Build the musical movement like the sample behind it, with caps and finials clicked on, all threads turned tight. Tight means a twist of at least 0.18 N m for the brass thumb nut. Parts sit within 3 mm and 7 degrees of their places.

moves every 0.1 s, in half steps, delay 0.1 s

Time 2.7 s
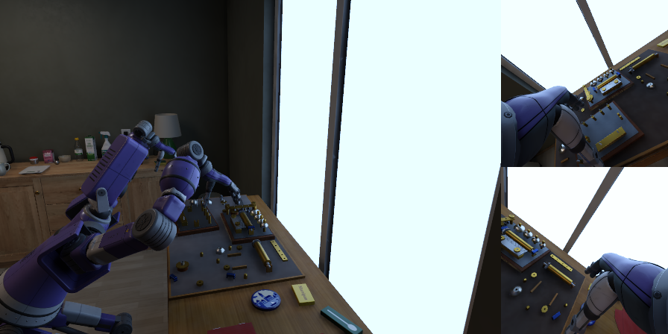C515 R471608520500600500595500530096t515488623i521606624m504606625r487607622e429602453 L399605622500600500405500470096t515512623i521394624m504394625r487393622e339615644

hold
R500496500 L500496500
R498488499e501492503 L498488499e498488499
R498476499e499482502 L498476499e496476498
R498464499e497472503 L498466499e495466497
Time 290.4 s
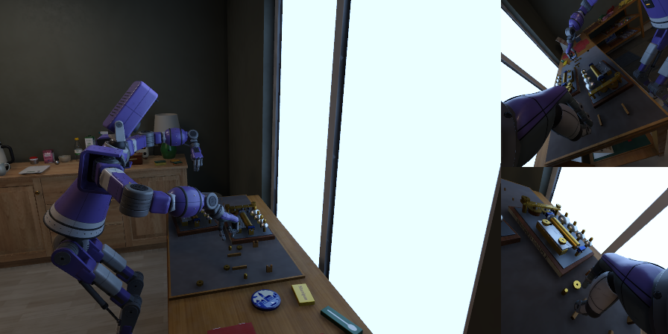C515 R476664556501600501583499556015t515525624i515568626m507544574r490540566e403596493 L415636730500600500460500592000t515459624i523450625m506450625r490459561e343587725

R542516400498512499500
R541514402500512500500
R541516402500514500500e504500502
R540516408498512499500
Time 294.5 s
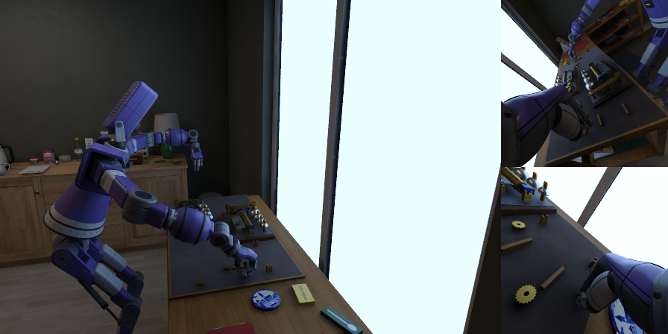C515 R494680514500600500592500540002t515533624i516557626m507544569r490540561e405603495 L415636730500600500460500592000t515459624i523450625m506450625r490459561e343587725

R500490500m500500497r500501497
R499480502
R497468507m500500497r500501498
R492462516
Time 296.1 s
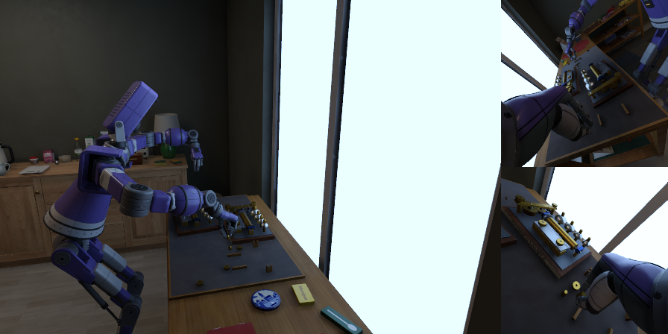C515 R473662562502600501585498553003t515533624i516557625m507545563r490543556e405595494 L415637730500600500460500592000t515459624i523450625m506450625r490459561e343587725

R461488594500490500500e536506536
R461488594502492501500e537506539
R460486596502492501500
R459484598500490500500
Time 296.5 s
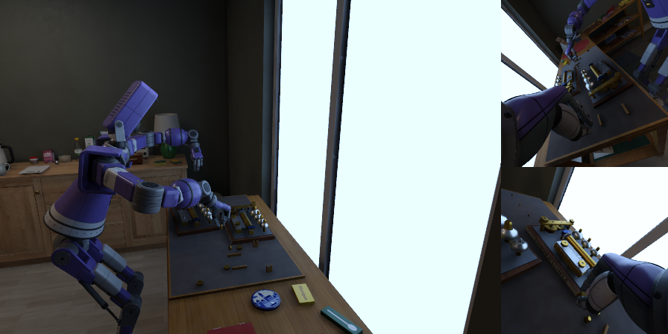C515 R465659583502600501581498559003t515533624i516557625m507545563r490543556e412596501 L415637730500600500460500592000t515459624i523450625m506450625r490459561e343587725

R460486596500490500500
R461488594501492498500e541504563
R459490593501492498500
R462494586500492500500
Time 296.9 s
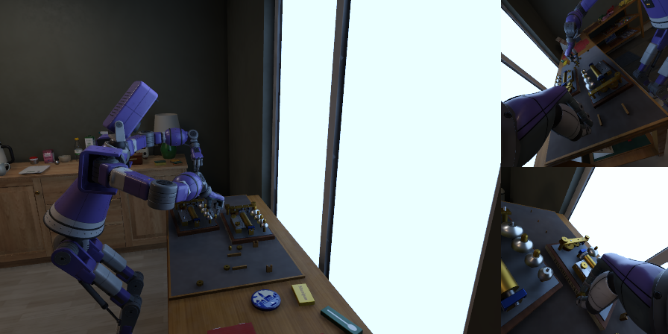C515 R456656604502600501577497564003t515533624i516557625m507545563r490543556e421598514 L416637730500600500460500592000t515459624i523450625m506450625r490459561e343587725

R468500573500492500500
R477506555502494501500
R487508534
R494510517
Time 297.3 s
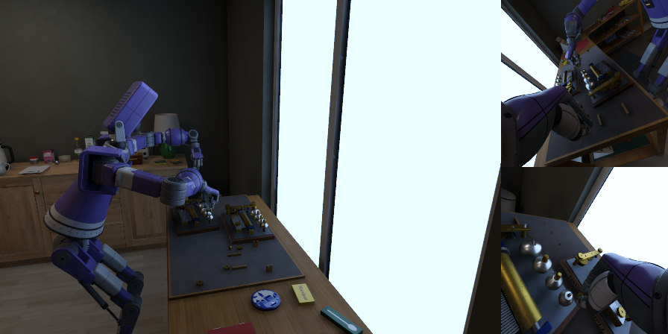C515 R449656620502600502573497568003t515533624i516557625m507545563r490543556e427600527 L416637730500600500460500592000t515459624i523450625m506450625r490459561e343587725

R497506507
hold
hold
hold
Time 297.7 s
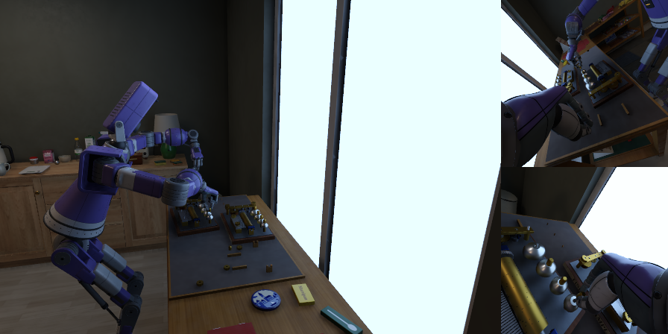C515 R448657623502600502573497568003t515533624i516557625m507545563r490543556e428602529 L415636730500600500460500592000t515459624i523450625m506450625r490459561e343587725

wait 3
R500504500498500499500
R500506500
R500510500
R500512500e501498503
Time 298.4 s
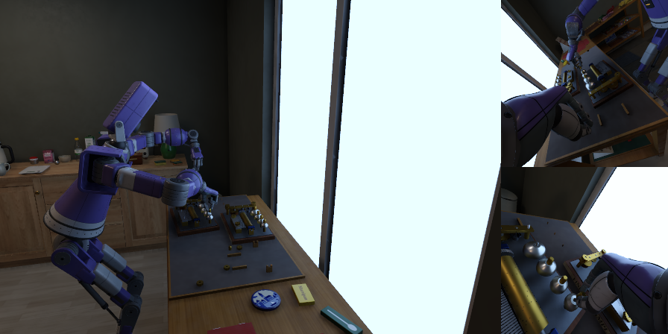C515 R448658623502600501573497568003t515533624i516557625m507545563r490543556e428602530 L415637730500600500460500592000t515459624i523450625m506450625r490459561e343587725

R500510500e501498503
R500508500
hold
hold
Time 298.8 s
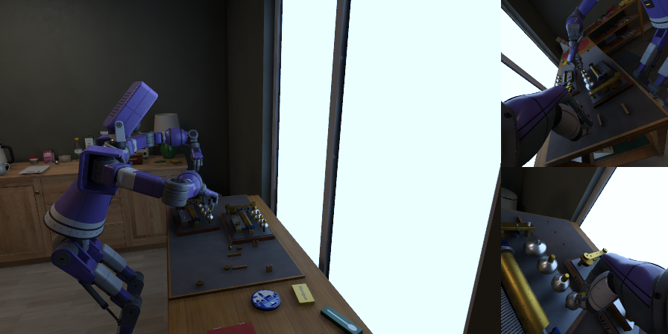C515 R448660623502600501573498568003t515533624i516557625m507545563r490543556e428602530 L415637730500600500460500592000t515459624i523450625m506450625r490459561e343587725

hold
R500504500
R500506500
R500508500498498499500
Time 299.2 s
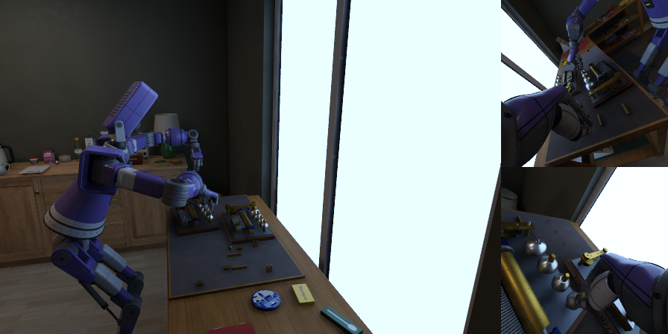C515 R448661623502600501573498568003t515533624i516557625m507545563r490543556e428603530 L415636730500600500460500592000t515459624i523450625m506450625r490459561e343587725

R500508500
R500506500500500500500
hold
hold
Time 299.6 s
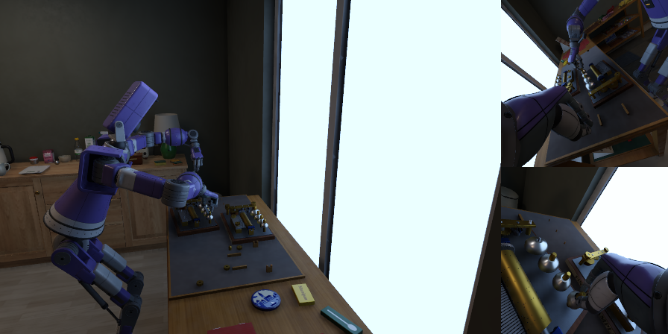C515 R448662623502600501573498569003t515533624i516557625m507545563r490543556e428603530 L415636730500600500460500592000t515459624i523450625m506450625r490459561e343587725

Rt501505499i501495499
Rt500499500i500499500
Ri500501500
Rt500498500i500501500
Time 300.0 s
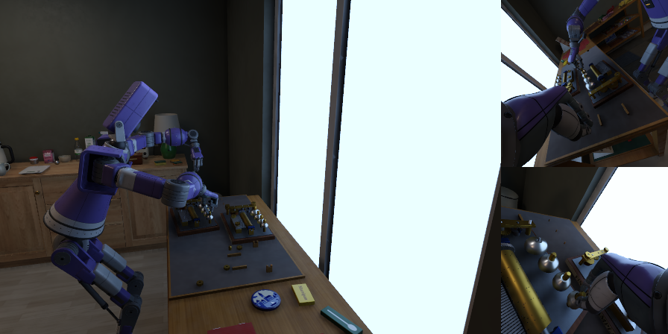C515 R448662623502600501573498569004t515532624i516558626m507545563r490543556e428603530 L415636730500600500460500592000t515459624i523450625m506450625r490459561e343587725

Rt500498500i500502500
Rt500497500i499503500
Rt500496500i499507499m500498503r500499504
Rt500497500m500499503r500498506
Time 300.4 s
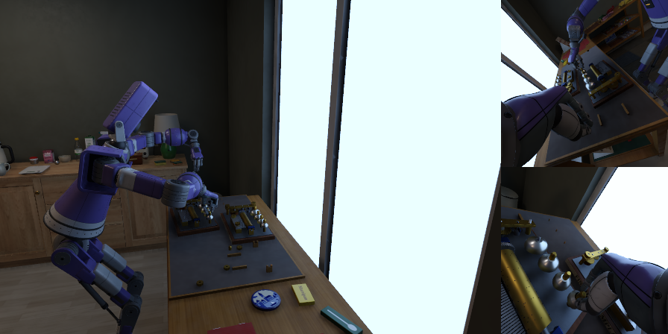C515 R448662623502600501573498569008t515529624i516560626m507545563r490543556e428603530 L415637730500600500460500592000t515459624i523450625m506450625r490459561e343587725

Rt500499500m499499507r500497507
Rr500499505
Rr500500504
R502498501m500500502r500500503
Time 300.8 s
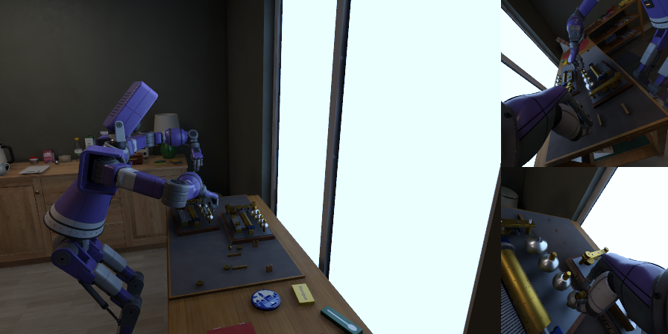C515 R448662623502600501573498569012t515528624i515566625m506543570r490540563e428603530 L415636730500600500460500592000t515459624i523450625m506450625r490459561e343587725

Rm500500502
R500498500m500500502
R498492499m500500502
R501484498m500500502
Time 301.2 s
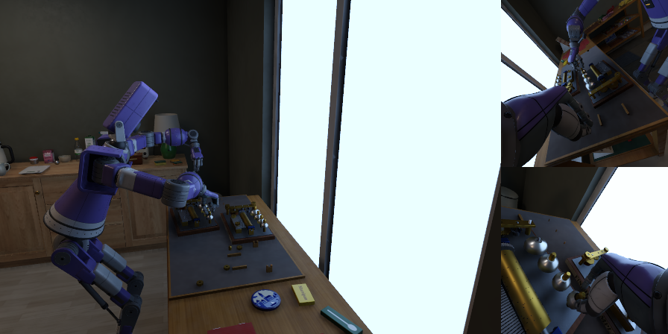C515 R448662623502600501573498569012t515528624i515566625m506543572r490540566e428603530 L416636730500600500460500592000t515459624i523450625m506450625r490459561e343587725

R504476491t500498500i500502500m500500502
R509470480
R519472463
R528484445
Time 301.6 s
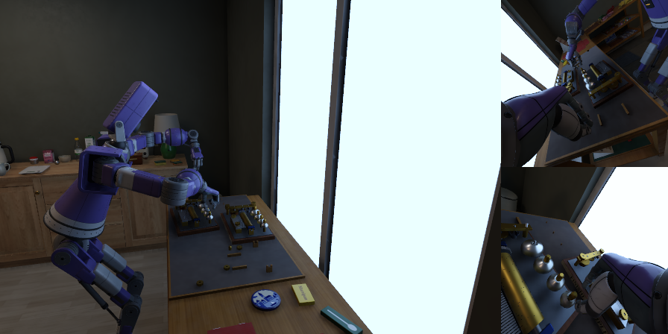C515 R450656620502600501573498569014t515526624i515568625m506543574r490540566e427601528 L415637730500600500460500592000t515459624i523450625m506450625r490459561e343587725

R536498431e476484443
R542514418499500502500e469488437
R544526415e466496440
R543532412e464502444
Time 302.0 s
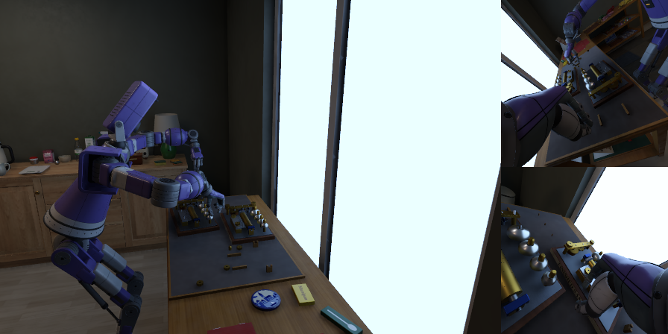C515 R458657603502600501573498569015t515526624i515568625m506543574r490540566e422597515 L415636730500600500460500592000t515459624i523450625m506450625r490459561e343587725

R546530411e467498452
R546532411499500502500
R544530415
R545534413
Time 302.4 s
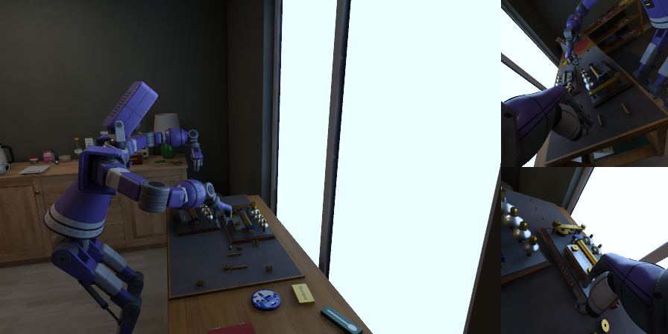C515 R468664584501600500572499569015t515526624i515568625m506543574r490540566e415597505 L415636730500600500460500592000t515459624i523450625m506450625r490459561e343587725

R537532425
R531530437
R521524459
R512518475
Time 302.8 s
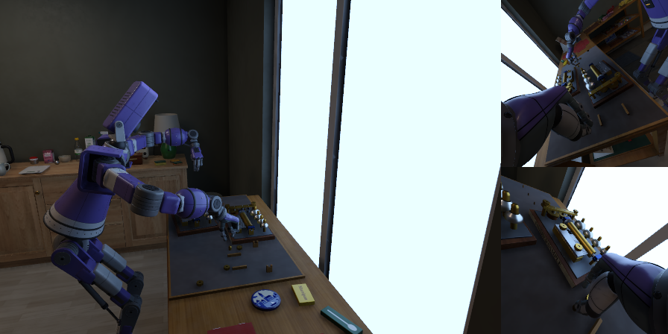C515 R476670569501600500573499569015t515526624i515568625m506543574r490540566e410598500 L415636730500600500460500592000t515459624i523450625m506450625r490459561e343587725

R505512489
hold
R500500500497500501500
R500500500
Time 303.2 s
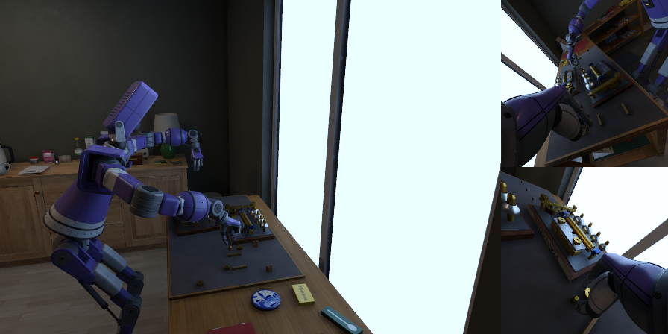C515 R477673567501600500573499569015t515526624i515568625m506543574r490540566e410599500 L415636730500600500460500592000t515459624i523450625m506450625r490459561e343587725

hold
hold
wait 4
R500506500
R500516500502500501500e503500503
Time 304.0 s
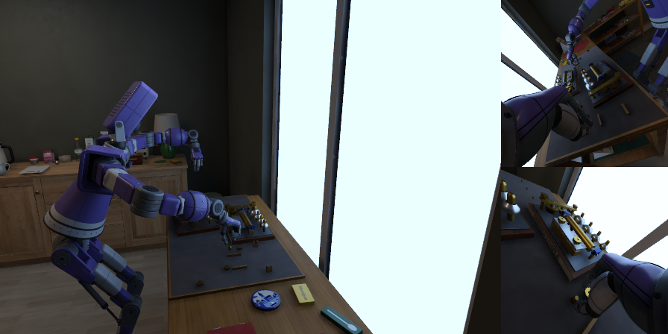C515 R477673567500600499573500569015t515526624i515568625m506543574r490540566e410599500 L415636730500600500460500592000t515459624i523450625m506450625r490459561e343587725

R499526502e506504507
R502528501
R500524500500502500500
R500514500
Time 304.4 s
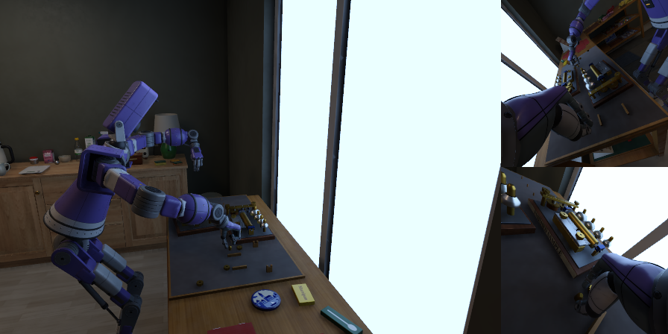C515 R477678567500600500573500569015t515526624i515568625m506543574r490540566e411600501 L416637730500600500460500592000t515459624i523450625m506450625r490459561e343587725

R500506500
R500502500
hold
Rt500502500i499499500
Rt500504500i499497500
Ri500497500
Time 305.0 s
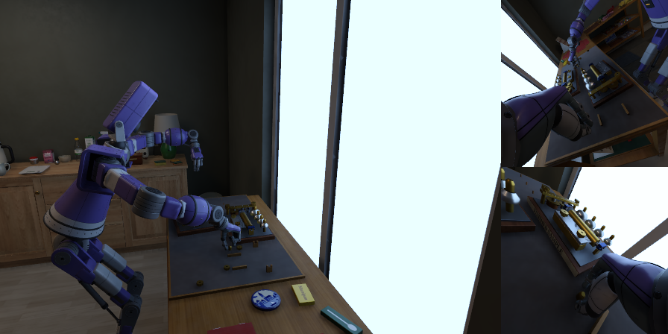C515 R477679567500600500573500568015t515526624i515568625m506543574r490540566e411601501 L416636730500600500460500592000t515459624i523450625m506450625r490459561e343587725

Rt500504500i500496500
Rt500503500i500496500
Rt500503500i500496500
Rt500503500i500496500
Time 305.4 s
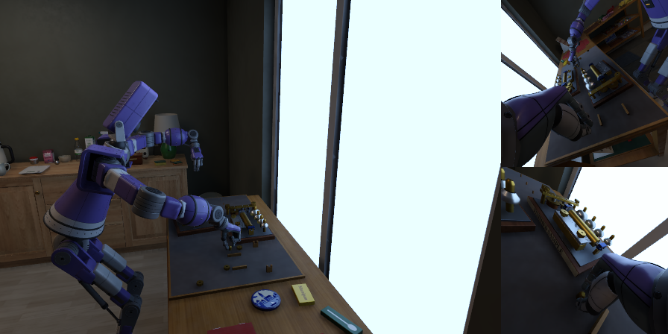C515 R477679567500600500573500568008t515531624i515564625m506543574r490540566e411601501 L415636730500600500460500592000t515459624i523450625m506450625r490459561e343587725

Rt500503500i501496500
Rt500503500i501496500
Rt500503500i501496500
Rt500501500i500499500
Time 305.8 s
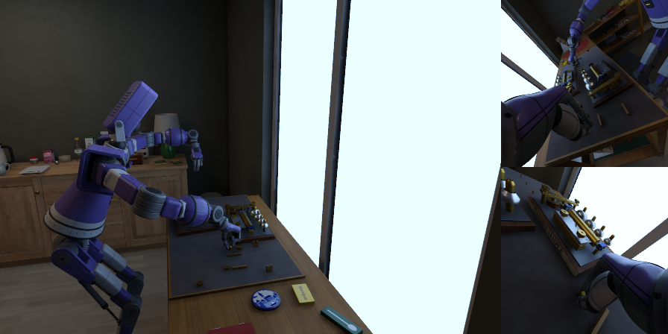C515 R477679567500600500573500568003t515533624i516560625m506543574r490540566e411601501 L415636730500600500460500592000t515459624i523450625m506450625r490459561e343587725

Rt500505498i500495498m500500499r500500499
Rt501510497i501491497m500500497r500500497
Ri501490496
Rt501511497i502490497m500500497r500500497
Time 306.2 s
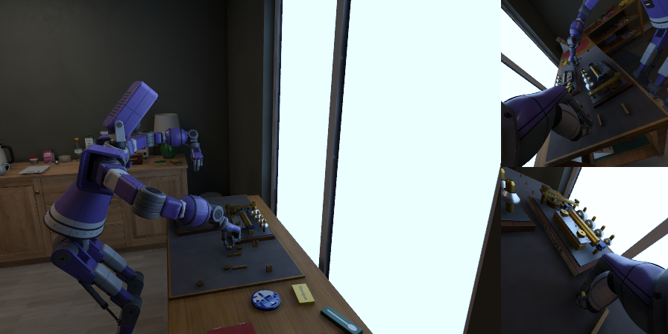C515 R477679567500600500573500568002t515534624i516559625m506543573r490540565e411601501 L415637730500600500460500592000t515459624i523450625m506450625r490459561e343587725

Rm500500497r500500497
Rm500500497
Rm500500497r500500497
hold
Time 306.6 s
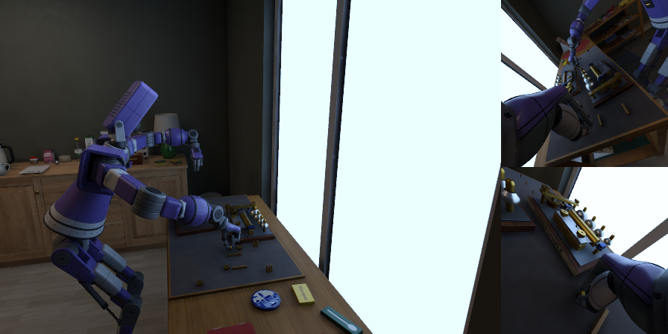C515 R477679567500600500573500568001t515535624i516559625m506543569r490540561e411601501 L415636730500600500460500592000t515459624i523450625m506450625r490459561e343587725

R500498500i501489496m500500497r500501497
R500492500
R499480502
R497466507m500500497r500501499
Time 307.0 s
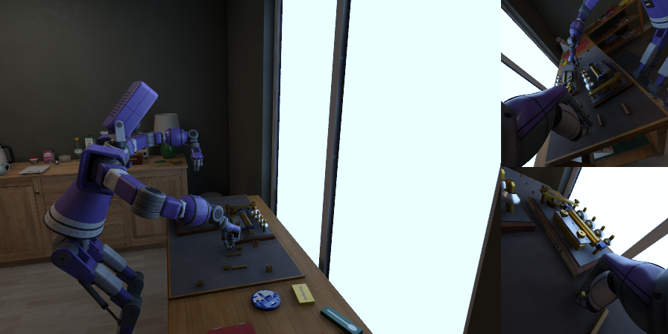C515 R477679567500600500573500568001t515535624i516558625m506544566r490541558e411601501 L416637730500600500460500592000t515459624i523450625m506450625r490459561e343587725

R492456516
R484452535
R476452553i502490497m500501499r500501499
R468458569
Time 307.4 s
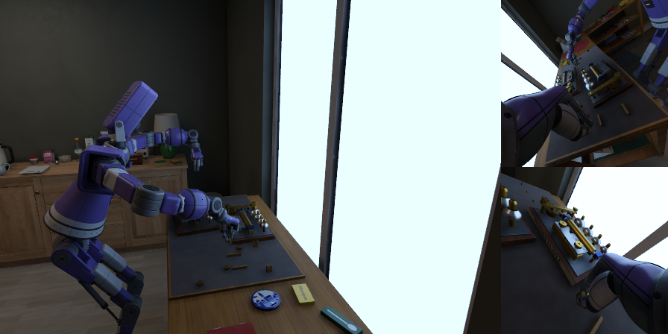C515 R475670571500600500573500568001t515535624i516558625m507544563r490542557e411598500 L415636730500600500460500592000t515459624i523450625m506450625r490459561e343587725

R463464584e525490527
R460466592501498498500e532490537
R460468592
R459470589502500501500
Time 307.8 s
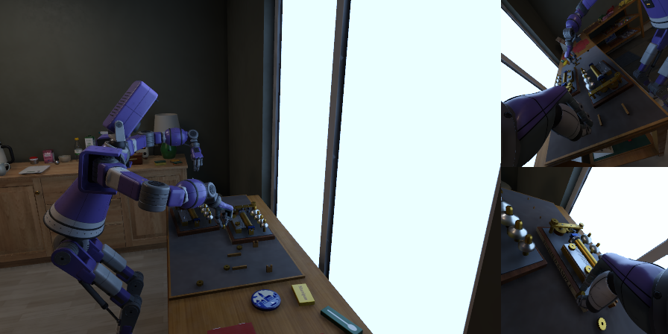C515 R467661588501600500573499568002t515535624i516559625m507545563r490543556e416596506 L416636730500600500460500592000t515459624i523450625m506450625r490459561e343587725

R459468589
R457470593
R459474593501500498500e536496570
R460482592e534496575
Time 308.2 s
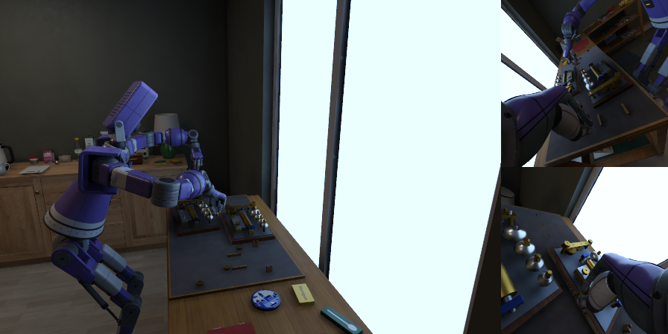C515 R458655608501600501573499568002t515535624i516559625m507545563r490543556e423597517 L415636730500600500460500592000t515459624i523450625m506450625r490459561e343587725

R457488593e530502582
R457494593e526508587
R456498596e521508593
R459500593e515508593
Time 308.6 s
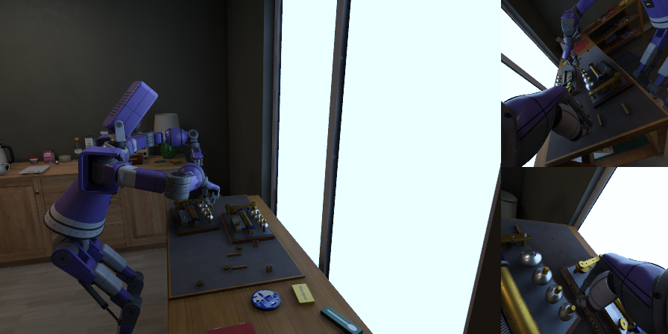C515 R449652628501600501573498568002t515535624i516559625m507545563r490543556e430597535 L416637730500600500460500592000t515459624i523450625m506450625r490459561e343587725

R459500593503500499500e507508594
R459506589e501512593
R461510585e495512592
R466516573t502510497
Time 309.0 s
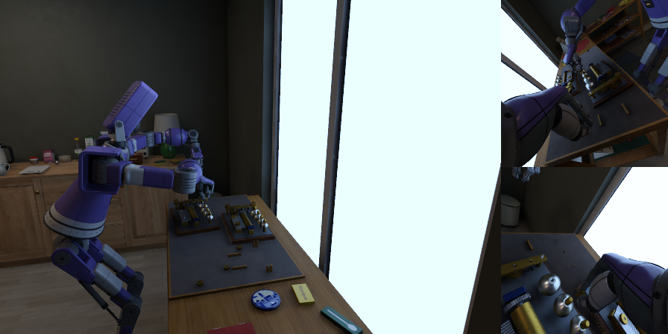C515 R440652649502600502573498568002t515535624i516559625m507545563r490543556e432599556 L416636730500600500460500592000t515459624i523450625m506450625r490459561e343587725

R477518555
R485518533
R492514516
R497508505501500498500
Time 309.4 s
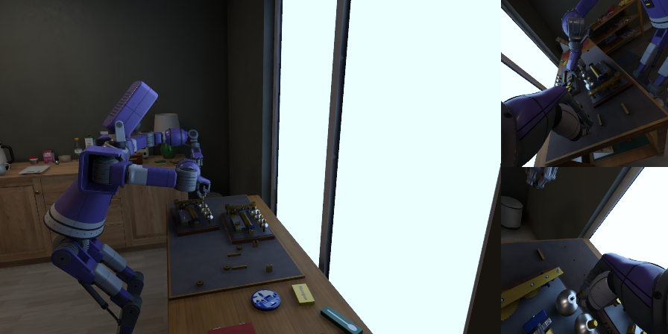C515 R434656661502600502573498568002t516535624i516559625m507545563r490543556e430602569 L415636730500600500460500592000t515459624i523450625m506450625r490459561e343587725

hold
hold
hold
hold
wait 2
